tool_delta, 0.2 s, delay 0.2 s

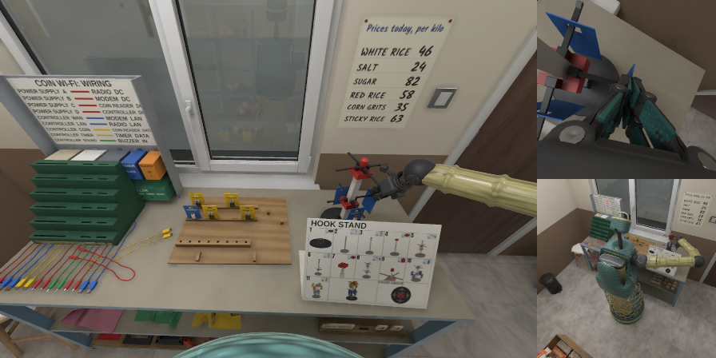R 451 576 603, -10 87 48, 98 0 19, 1. Base. Camera 772, 0 63 77, 100 0 0

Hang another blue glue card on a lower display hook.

R498467502500500500499 B500500500
